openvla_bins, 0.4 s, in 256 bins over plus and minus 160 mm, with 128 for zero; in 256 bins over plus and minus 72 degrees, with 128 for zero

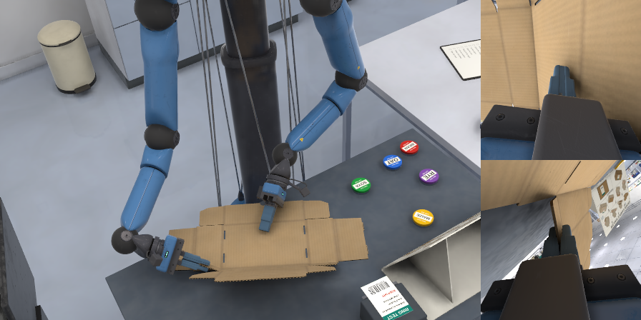R -97 286 1677, 94 32 10, 31 -95 7, 6. L 71 196 1802, -28 94 -19, 28 27 92, 0. Base. Camera 1412, -11 -71 -69

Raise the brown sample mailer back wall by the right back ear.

126 121 133 93 125 112 0 127 128 128 128 128 128 0 128 128 128
